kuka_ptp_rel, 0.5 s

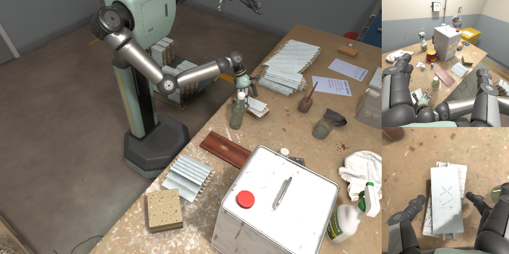R joints 41 -7 -59 75 -2 -85 151, 630 137 65, 58 -2 -81, -1 -100 2, 83, tips 0 -51 145, 23 102 129, 0 50 147, -23 102 129. L joints 88 53 -40 133 -69 -6 -140, 508 64 525, 62 -69 -36, -72 -69 8, 126, tips 0 76 145, 23 -74 147, 0 -74 147, -23 -103 129. Torso joints 760. Camera 910 -822 938, -37 53 -76, 81 58 1

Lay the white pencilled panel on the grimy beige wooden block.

R: PTP_REL {A1 -0.27, A2 0.15, A3 -0.84, A4 -1.11, A5 0.61, A6 1.38, A7 0.21}
R: GRIP(84.1)
